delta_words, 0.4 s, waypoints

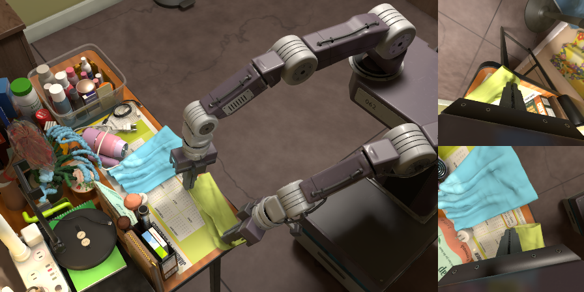R -80 1163 691, -15 98 -8, 89 17 43, 2. L 26 1156 532, -54 84 5, -44 -23 -87, 3. Camera 1905, 0 82 57, 100 0 0

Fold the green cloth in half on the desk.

R away 1 tipaway 0 open 12 L near 1 tipaway 0 open 3
